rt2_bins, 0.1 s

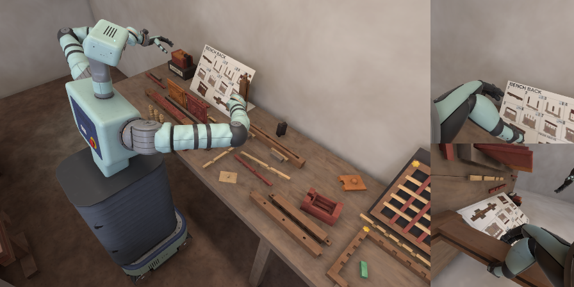R 680 -115 170, 85 -2 -52, 2 100 0, 34, tips 13 16 104, 20 62 105, 5 62 105. L 542 332 341, 47 -67 -57, -82 -57 0, 70, tips 13 2 105, 20 -81 105, 5 -81 105. Base. Camera -159 -858 1001, 45 52 -72, 75 -66 0

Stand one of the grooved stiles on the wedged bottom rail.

0 128 128 128 128 128 128 115 128 124 128 128 132 128 128 132 128 128 128 128 128 128 128 33 128 128 128 128 128 128 128 128 128 128 128 128
